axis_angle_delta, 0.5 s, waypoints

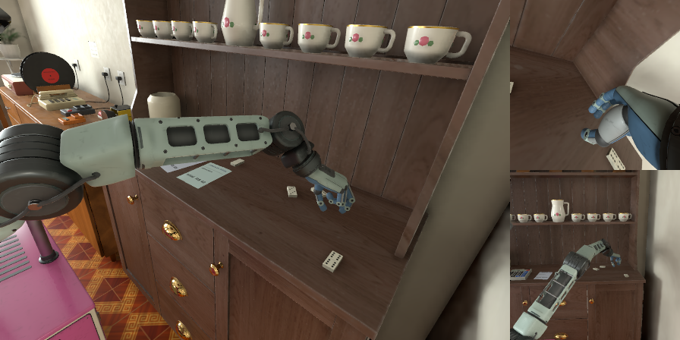R 792 686 59, 17 9 -98, 86 46 19, 27, tips 13 20 104, 20 61 105, 6 59 105, -8 34 55, -18 32 50. Camera 965 178 402, -56 69 -46, 75 65 6

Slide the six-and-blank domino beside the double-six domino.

position: -5.3 9.4 -0.4; rotation: 0.24 -0.26 0.93 29.9; gripper: 1.7; thumb: 0.0 0.4 0.0; index: 0.0 -0.7 0.0; middle: 0.0 -0.5 0.0; ring: 0.0 0.0 0.1; little: 0.0 0.0 -0.1
